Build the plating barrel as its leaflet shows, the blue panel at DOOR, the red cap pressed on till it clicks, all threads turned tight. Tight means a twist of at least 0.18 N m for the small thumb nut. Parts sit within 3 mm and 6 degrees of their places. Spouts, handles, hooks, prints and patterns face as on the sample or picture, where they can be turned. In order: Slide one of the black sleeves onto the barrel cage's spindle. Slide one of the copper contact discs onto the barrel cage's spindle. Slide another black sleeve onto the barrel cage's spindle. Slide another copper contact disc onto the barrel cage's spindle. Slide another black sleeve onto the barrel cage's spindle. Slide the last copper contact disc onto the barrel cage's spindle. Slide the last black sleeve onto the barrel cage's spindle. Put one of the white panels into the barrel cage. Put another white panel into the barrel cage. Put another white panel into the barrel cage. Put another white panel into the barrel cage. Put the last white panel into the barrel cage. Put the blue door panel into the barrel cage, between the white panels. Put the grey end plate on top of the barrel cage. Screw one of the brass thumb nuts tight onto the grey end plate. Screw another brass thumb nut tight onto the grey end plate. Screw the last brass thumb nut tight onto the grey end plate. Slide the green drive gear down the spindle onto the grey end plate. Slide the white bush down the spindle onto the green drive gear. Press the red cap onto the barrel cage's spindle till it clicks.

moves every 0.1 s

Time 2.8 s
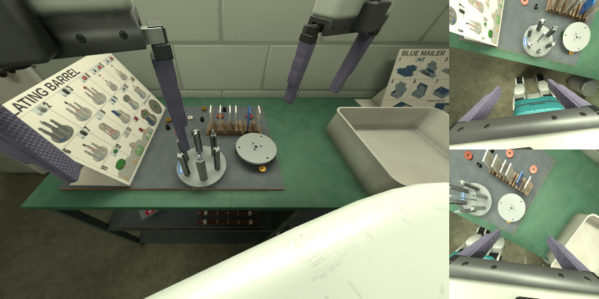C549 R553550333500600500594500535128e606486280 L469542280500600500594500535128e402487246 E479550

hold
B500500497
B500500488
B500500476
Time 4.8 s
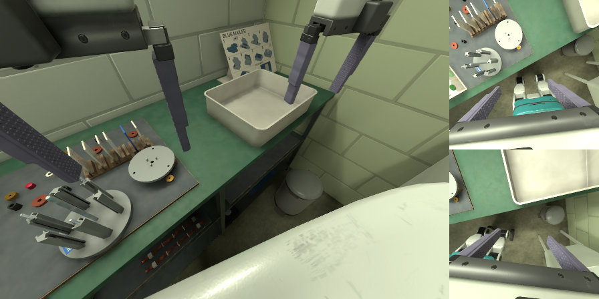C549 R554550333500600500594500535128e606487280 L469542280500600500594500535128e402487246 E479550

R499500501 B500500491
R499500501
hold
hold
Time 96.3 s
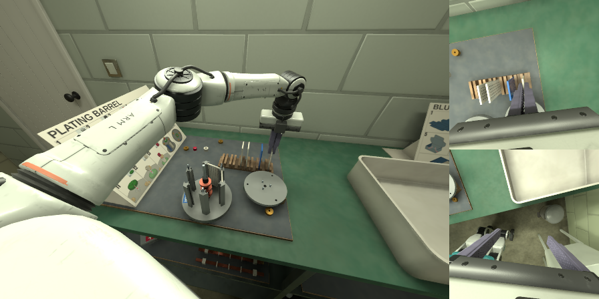C538 R615554246500600500584500446128e604491172 L547596367503599514598500479003e478526325 E532538

L500484500
L501472500
L500463499500499500500
L497454497500495500500
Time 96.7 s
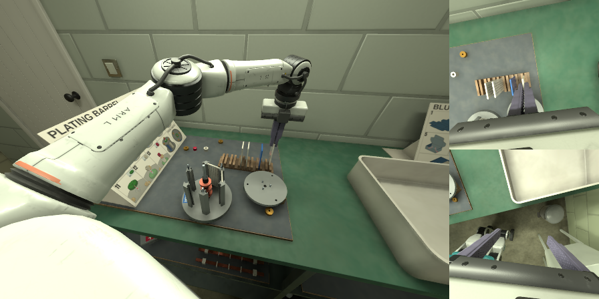C538 R615554246500600500584500446128e604491172 L547585367503599514598500479003e478521324 E532538

L492452494500491500500
L484457487500482500500e489472495
L476465481499473501500
L472477478499469501500
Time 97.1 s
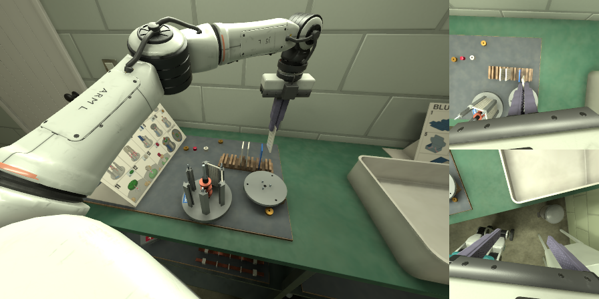C538 R615554246500600500584500446128e604491172 L541566361499599514600500506003e473509321 E532538

L472489476499468500500
L472496476499467500500
L471497476499466500500
L472498476500466500500
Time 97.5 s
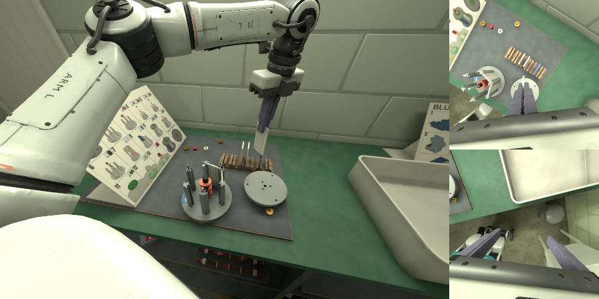C538 R615554246500600500584500446128e604491172 L528562351493599512585500553003e461503322 E532538

L473498475499467500500e477487497
L473498475499467501500
L473498475499466501500
L472499476499466500500
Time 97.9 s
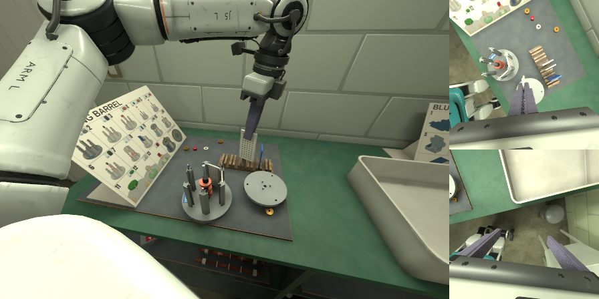C538 R615554246500600500584500446128e604491172 L516562340488599507547500588003e451499321 E532538

L472498476500467500500
L473498475500467500500
L474498475499467500500e475492492
L474498475499466501500e474492491
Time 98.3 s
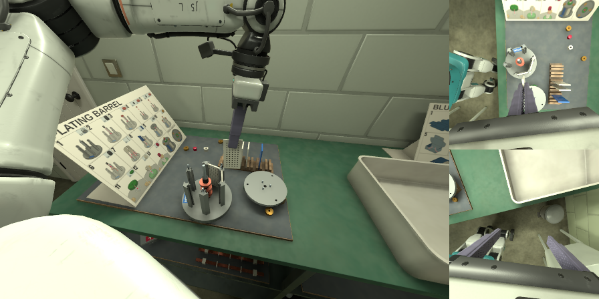C538 R615554246500600500584500446128e604491172 L505561330487599501505499600003e438496319 E532538

L474499475499467501500e473494491
L475503477500469500500
L478508480500472500500
L487512487499482500500
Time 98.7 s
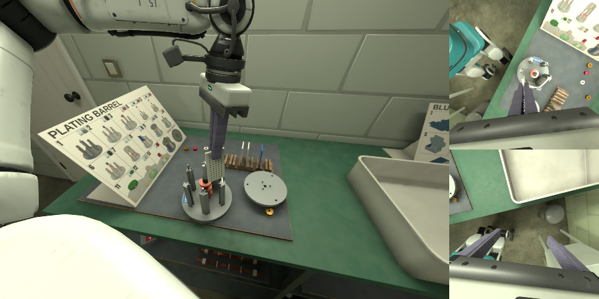C538 R615554246500600500584500446128e604491172 L494562320488599495457500590003e426495315 E532538

L495514494499492501500
L499509499
L500503500
hold
hold
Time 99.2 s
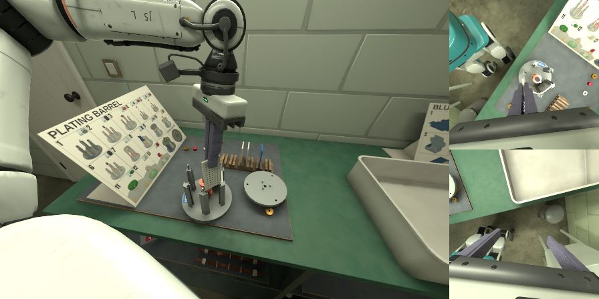C538 R615554246500600500584500446128e604491172 L491567317488599492447500585003e425496316 E532538

hold
L500502500
L501504500
L501505501
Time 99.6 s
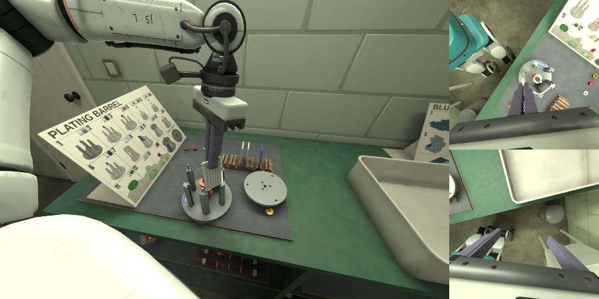C538 R615554246500600500584500446128e604491172 L492568317488599492447500585003e425496316 E532538

L500506501
L500506500
L500505500
L500503500
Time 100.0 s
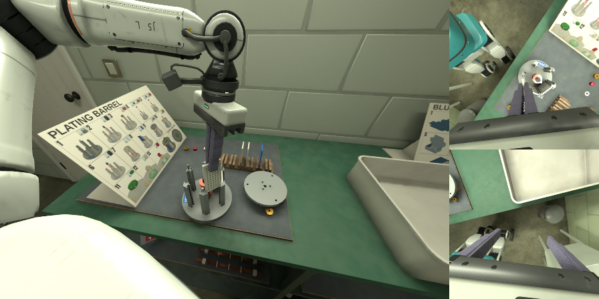C538 R615554246500600500584500446128e604491172 L491570318488599492447500585003e425497317 E532538

hold
hold
L500506499
L500513499
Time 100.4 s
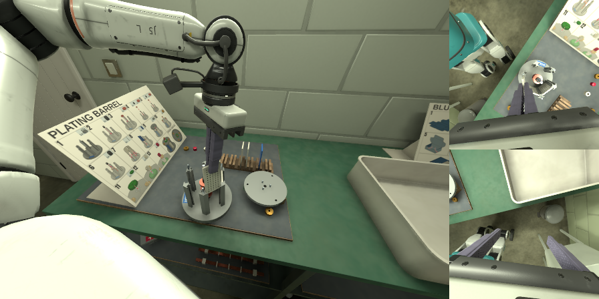C538 R615554246500600500584500446128e604491172 L491571317488599492447500585003e425497317 E532538

L500521500e501504503
L500527501
L500531500e501516511
L500531500500501499500e500521513
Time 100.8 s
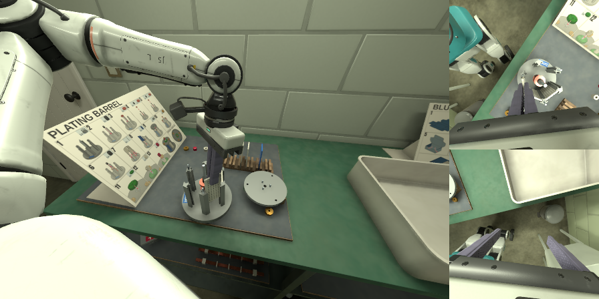C538 R615554246500600500584500446128e604491172 L491584317488599492447500585003e426501320 E532538

L500530500e501515509
L500527500
L501519500
L501510500500500500510
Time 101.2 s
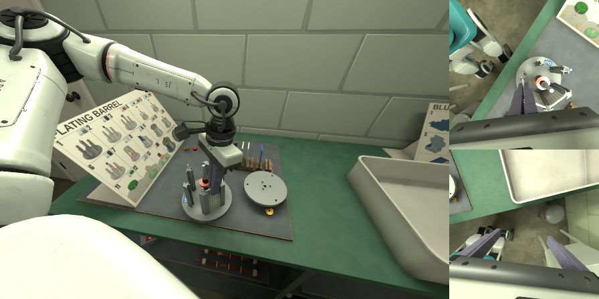C538 R615554246500600500584500446128e604491172 L492595317488599492448500585003e427507323 E532538

L500504500
hold
hold
hold
hold
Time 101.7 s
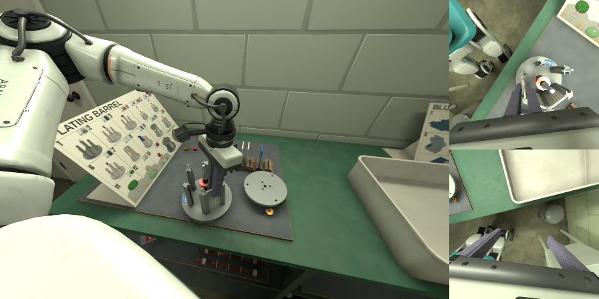C538 R615554246500600500584500446128e604491172 L492595317488599492448500585013e427507323 E532538

L500494500
L500486500
L501475502501499500500
L504467507501497500500
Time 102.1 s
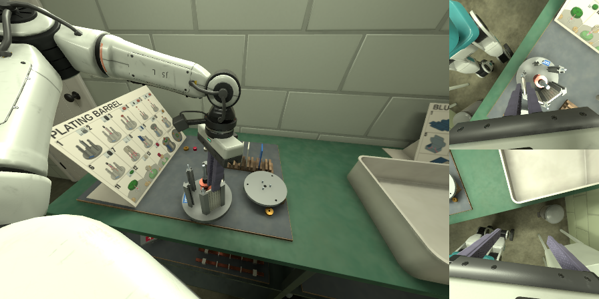C538 R615554246500600500584500446128e604491172 L492587318489599493447500585013e426505322 E532538

L510472521501491499500
L517482534501486498500
L520492540501484498500e517497503
L521498541502483498500e520497503
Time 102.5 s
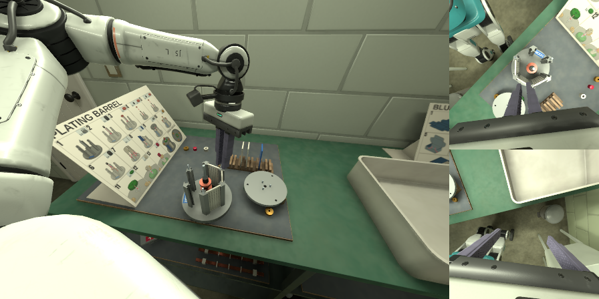C538 R615554246500600500584500446128e604491172 L498580331492599492432501574013e430503322 E532538

L521500541503483498500
L520501541503483498500
L520501541504482498500
L520500541504482498500
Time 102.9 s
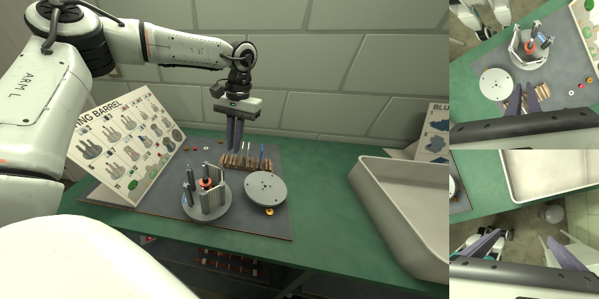C538 R615554246500600500584500446128e604491172 L509580351497600495413500550013e441504324 E532538

L521500542504483498500
L520501542504484499500
L519506538504485499500
L516512533503486499500e526520506
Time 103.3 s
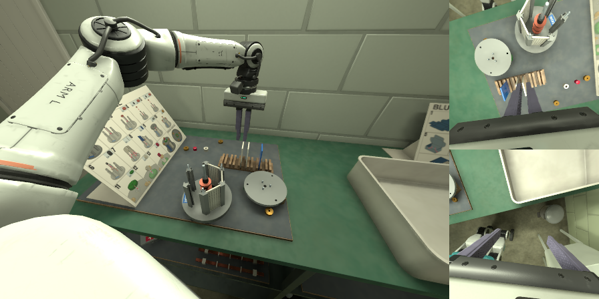C538 R615554246500600500584500446128e603491172 L517581368500600498404500528013e454509326 E532538

L510515522502491499500e516517505
L504514510502496500500
L501507503
hold
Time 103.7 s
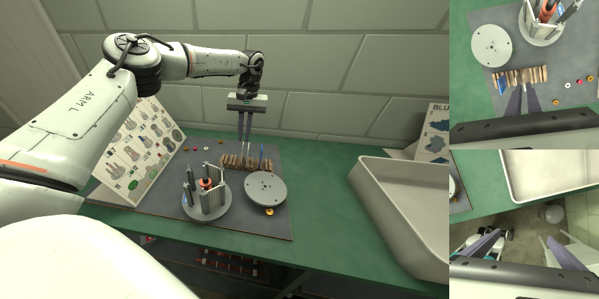C538 R615554246500600500584500446128e604491172 L519586372500600500402500522013e459514328 E532538

hold
hold
L500502500
L500504500
L500506500
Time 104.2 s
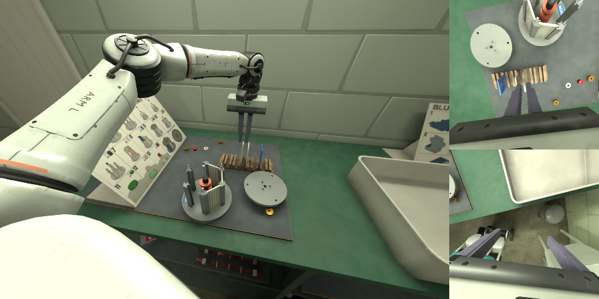C538 R615554246500600500584500446128e604491172 L519587372500600500402500522013e459514328 E532538

L500506500
L500505500
L500505500
L500506500
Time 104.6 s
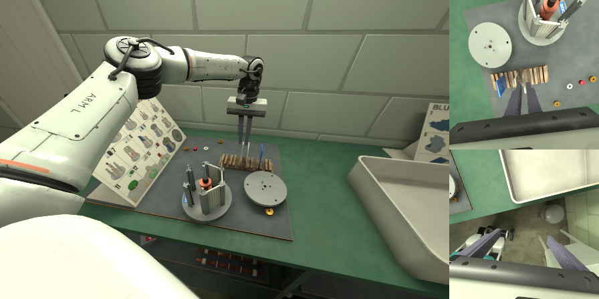C538 R615554246500600500584500446128e604491172 L519589372500600500402500522013e459515328 E532538

L500506500
L500505501
L500505501
L500506500
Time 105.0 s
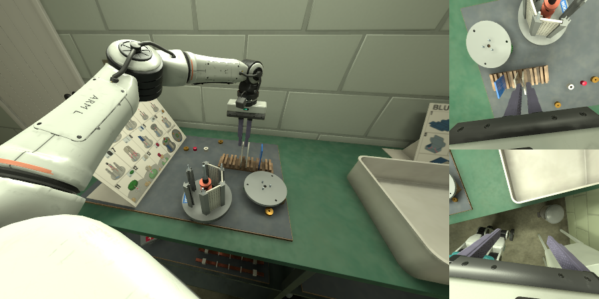C538 R615554246500600500584500446128e604491172 L519592373500600500402500522013e459516328 E532538

L500506500
L500506500
L500505500
L500505500
